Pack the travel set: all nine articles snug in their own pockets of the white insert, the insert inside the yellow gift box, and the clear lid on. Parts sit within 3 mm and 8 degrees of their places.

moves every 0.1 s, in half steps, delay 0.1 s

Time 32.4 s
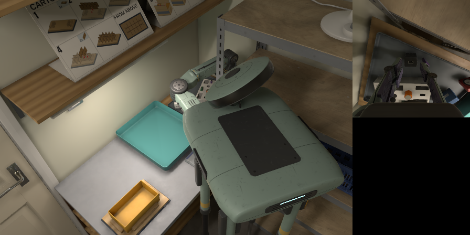C545 R550800601500600501468501405043e479746545

R500502500
hold
hold
R500512500
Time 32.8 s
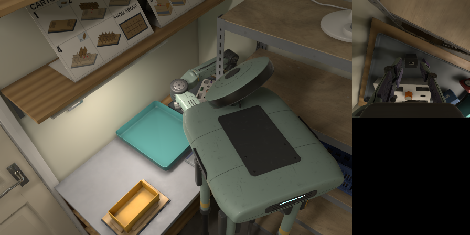C545 R550801601500600501468501405043e479746545

R500524500
R500532500
R500530500
R500518500
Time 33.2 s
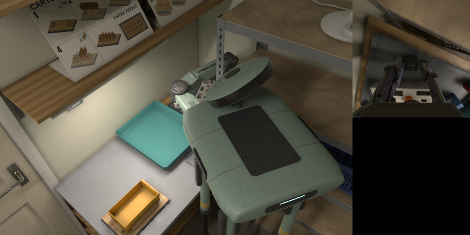C545 R550806601500600501468501405043e479749545

hold
R500500500
R500500500500502500487
R500502500
hold
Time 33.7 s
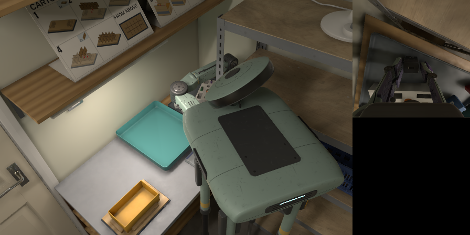C545 R550807601500600501468501405043e479750546

hold
hold
hold
hold
